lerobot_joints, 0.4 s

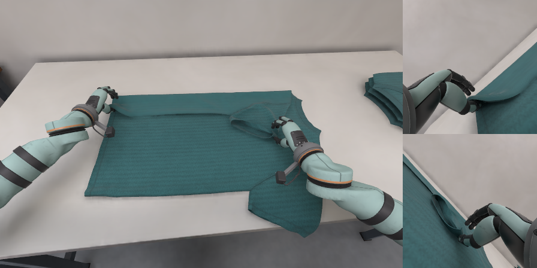R joints 16 59 -23 128 1 -56 85, 533 -267 836, 64 3 -77, 77 5 64, 23, tips 13 21 105, 17 57 105, 4 57 105. L joints 46 50 -35 92 9 -35 74, 694 226 838, 62 -17 -77, -77 8 -64, 23, tips 13 -22 104, 17 -57 105, 3 -57 105. Torso joints 164. Base. Head -5 38. Camera 197 -8 1271, 62 -7 -78, -9 -100 2
{"right_j1.pos": 16.0, "right_j2.pos": 59.0, "right_j3.pos": -22.8, "right_j4.pos": 128.1, "right_j5.pos": 1.0, "right_j6.pos": -56.0, "right_j7.pos": 85.2, "right_grip.pos": 29, "right_thumb_x.pos": 12.7, "right_thumb_y.pos": 21.4, "right_thumb_z.pos": 104.6, "right_index_x.pos": 17.4, "right_index_y.pos": 57.1, "right_index_z.pos": 105.2, "right_middle_x.pos": 3.6, "right_middle_y.pos": 57.0, "right_middle_z.pos": 105.2, "left_j1.pos": 45.8, "left_j2.pos": 49.5, "left_j3.pos": -34.7, "left_j4.pos": 92.3, "left_j5.pos": 9.3, "left_j6.pos": -35.1, "left_j7.pos": 73.9, "left_grip.pos": 28, "left_thumb_x.pos": 13.1, "left_thumb_y.pos": -21.5, "left_thumb_z.pos": 104.3, "left_index_x.pos": 17.4, "left_index_y.pos": -56.8, "left_index_z.pos": 105.0, "left_middle_x.pos": 3.3, "left_middle_y.pos": -57.0, "left_middle_z.pos": 105.0, "t1.pos": 164.3, "forward.pos": 0.0, "left.pos": 0.0, "turn_left.pos": 0.0, "pan.pos": -5.1, "tilt.pos": 38.0}

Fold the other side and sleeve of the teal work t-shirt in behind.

{"right_j1.pos": 13.7, "right_j2.pos": 59.3, "right_j3.pos": -21.9, "right_j4.pos": 130.2, "right_j5.pos": 0.4, "right_j6.pos": -56.6, "right_j7.pos": 85.5, "right_grip.pos": 28, "right_thumb_x.pos": 12.7, "right_thumb_y.pos": 21.8, "right_thumb_z.pos": 104.6, "right_index_x.pos": 17.4, "right_index_y.pos": 56.9, "right_index_z.pos": 105.2, "right_middle_x.pos": 3.6, "right_middle_y.pos": 56.8, "right_middle_z.pos": 105.2, "left_j1.pos": 43.4, "left_j2.pos": 50.7, "left_j3.pos": -33.5, "left_j4.pos": 95.7, "left_j5.pos": 9.3, "left_j6.pos": -36.4, "left_j7.pos": 74.4, "left_grip.pos": 28, "left_thumb_x.pos": 13.1, "left_thumb_y.pos": -21.7, "left_thumb_z.pos": 104.3, "left_index_x.pos": 17.3, "left_index_y.pos": -56.5, "left_index_z.pos": 105.0, "left_middle_x.pos": 3.3, "left_middle_y.pos": -56.8, "left_middle_z.pos": 104.9, "t1.pos": 164.3, "forward.pos": 0.3, "left.pos": -0.1, "turn_left.pos": 0.0, "pan.pos": -5.0, "tilt.pos": 38.1}
